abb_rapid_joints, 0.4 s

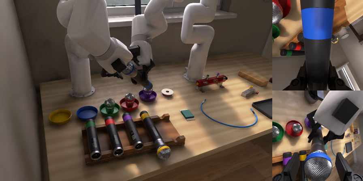R joints -70 -26 62 128 50 107 152, 352 -173 255, -42 60 -68, 7 77 63, 72. L joints 7 -3 63 137 -73 36 -93, 305 -109 184, 71 -22 -67, 55 77 33, 34. Camera 1023 -362 585, -81 27 -52, 30 95 4
T_ROB_R: MoveAbsJ [-70.4,-26.3,62.1,128.4,49.9,107.1,152.3], vmax, fine, tool0;
T_ROB_R: g_MoveTo 71.6;
T_ROB_L: MoveAbsJ [7.4,-2.7,63.0,136.7,-73.2,36.0,-93.3], vmax, fine, tool0;
T_ROB_L: g_MoveTo 34.4;

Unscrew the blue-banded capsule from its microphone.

T_ROB_R: MoveAbsJ [-70.3,-26.2,62.0,128.6,50.1,107.1,152.0], vmax, fine, tool0;
T_ROB_R: g_MoveTo 31.6;
T_ROB_L: MoveAbsJ [7.4,-2.9,63.0,136.8,-73.1,35.9,-93.4], vmax, fine, tool0;
T_ROB_L: g_MoveTo 0.0;
